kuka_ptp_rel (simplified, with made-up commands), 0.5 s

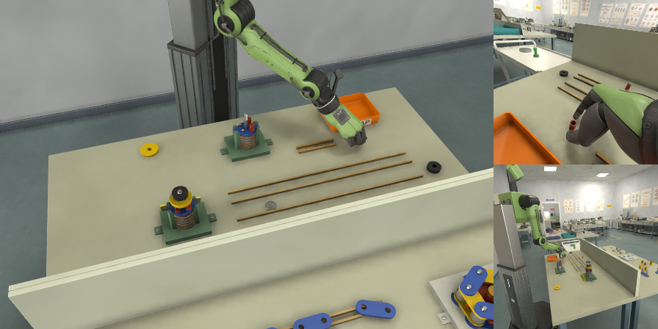R joints 1 -2 64 -22 35, 488 -112 825, 19 38 -91, 89 -45 0, 14, tips 15 27 124, 16 67 125, 6 44 74, -10 40 66. Torso joints 937. Base. Camera 700 -1133 1749, -35 60 -72, 87 49 -1

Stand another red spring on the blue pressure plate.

GRIP(1.4)
SET_thumb({thumb_x -0.1, thumb_y 10.3, thumb_z 0.1})
SET_index({index_x 0.3, index_y -7.4, index_z 0.1})
